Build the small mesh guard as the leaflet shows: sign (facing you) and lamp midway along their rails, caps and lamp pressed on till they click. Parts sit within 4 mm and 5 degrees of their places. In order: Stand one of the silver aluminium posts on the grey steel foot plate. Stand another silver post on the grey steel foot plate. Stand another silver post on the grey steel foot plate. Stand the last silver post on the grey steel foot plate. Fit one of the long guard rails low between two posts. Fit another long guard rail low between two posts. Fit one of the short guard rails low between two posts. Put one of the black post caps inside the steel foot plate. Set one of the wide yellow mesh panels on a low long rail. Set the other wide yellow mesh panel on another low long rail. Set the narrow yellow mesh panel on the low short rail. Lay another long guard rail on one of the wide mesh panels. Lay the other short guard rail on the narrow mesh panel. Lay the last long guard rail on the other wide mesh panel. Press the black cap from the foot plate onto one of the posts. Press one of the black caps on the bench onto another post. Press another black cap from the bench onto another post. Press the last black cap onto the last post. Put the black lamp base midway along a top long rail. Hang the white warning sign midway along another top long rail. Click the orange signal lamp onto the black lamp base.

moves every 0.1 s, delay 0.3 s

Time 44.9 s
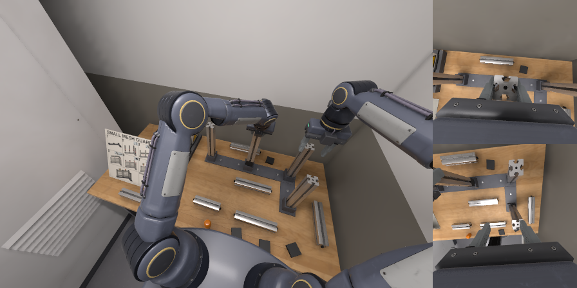C548 R589612339500600500595500469065e597545261 L553636387515588545595500469040e482554322

hold
L499506499
L499514499
L499516499
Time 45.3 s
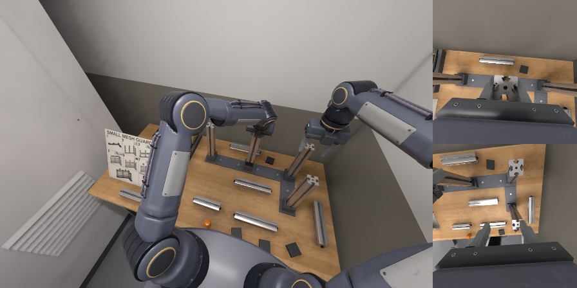C548 R589612339500600500595500469065e597545261 L553637387514588545595500470040e483555322

L499513499
L499511498
L499508498e502506505
L499504499e500505505
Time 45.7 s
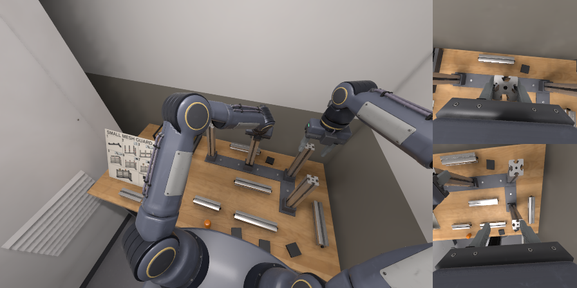C548 R589612339500600500595500469065e597545261 L553643387515588545595500470040e484556323

L499501499
hold
hold
L499502499500500500525
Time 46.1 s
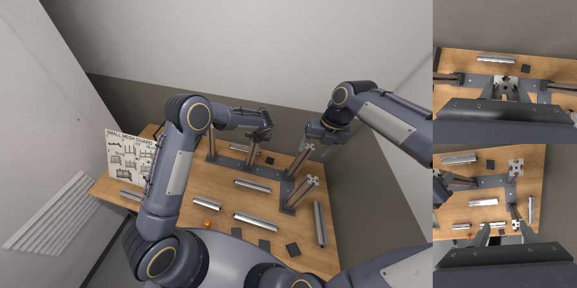C548 R589612339500600500595500469065e597545261 L553646387515588545595500469040e485558324

hold
hold
hold
hold
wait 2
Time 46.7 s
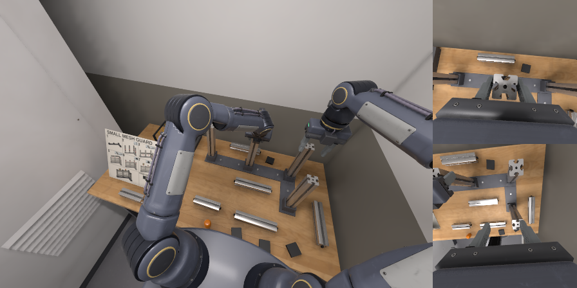C548 R589612339500600500595500469065e597545261 L553647387514588545595500469058e485558325

hold
hold
hold
hold
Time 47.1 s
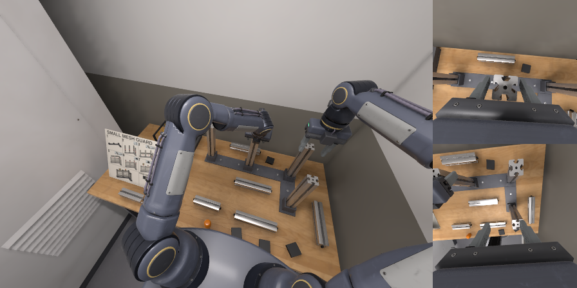C548 R589612339500600500595500469065e597545261 L553647387514588545595500469065e485558325

L498499499
hold
hold
hold
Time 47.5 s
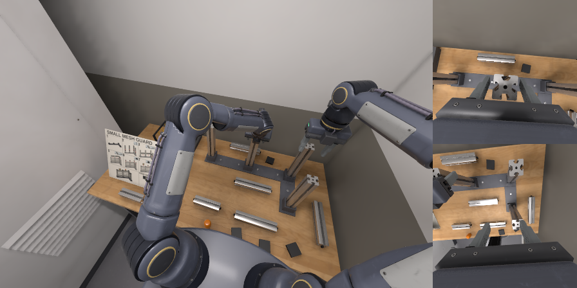C548 R589612339500600500595500469065e597545261 L553647387514588545595500469065e485558325

L499483499
L499465499
L495455498499500500500
L488456498
L472466496496500501500
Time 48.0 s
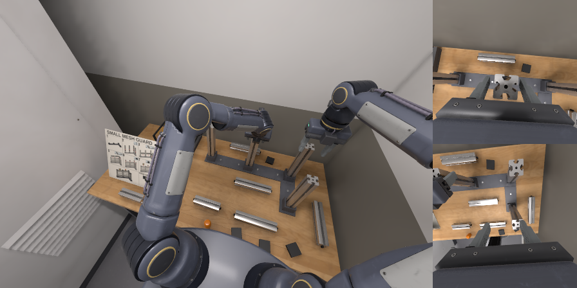C548 R589612339500600500595500469065e597545261 L552644387514588545595500470065e484557324

L457480493493500502500
L449488492492500503500
L447490492492499503500
L449491491492500502500
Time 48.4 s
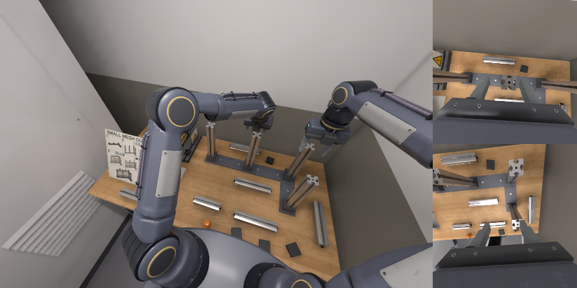C548 R589612339500600500595500469065e597545261 L546627386514589543595500469065e475551320

L448491491491500502500
L447491491491500503500
L448491492492500503500
L449491492492500503500
